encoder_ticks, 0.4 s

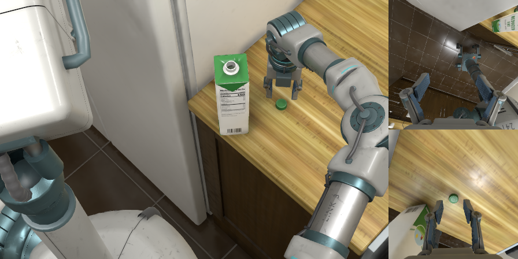R joints 104 13 -121 70 -68 69 -145, 579 -74 53, 0 0 -100, 26 -97 0, 44. L joints -9 131 40 110 136 -96 41, 345 294 380, 0 0 -100, 0 -100 0, 96. Torso joints 398. Camera -125 -243 1217, 41 24 -88, 38 -92 -8
3231,2198,676,2848,1277,2838,397,44,1947,3534,2499,3299,3598,958,2512,96,398

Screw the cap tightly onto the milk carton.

3213,2199,662,2858,1265,2812,406,39,1947,3533,2499,3299,3597,958,2512,96,398
